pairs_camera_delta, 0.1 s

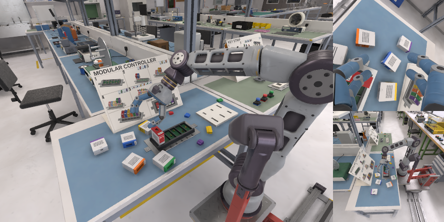R -89 24 657, -60 78 17, -76 -62 17, 72, tips 18 -44 146, 18 44 147, -18 44 146, -18 -44 147. Base. Camera 520, -4 -83 -55

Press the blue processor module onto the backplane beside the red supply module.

position x=-24 y=+2 z=+2 rotation rx=+17.1 ry=-4.0 rz=-11.5 grip=+1 thumb thumb_x=+0 thumb_y=-1 thumb_z=+0 index index_x=+0 index_y=+0 index_z=+0 middle middle_x=+0 middle_y=+0 middle_z=+0 ring ring_x=+0 ring_y=+0 ring_z=+0 | base forward=+0 left=+0 turn_left=+0.0
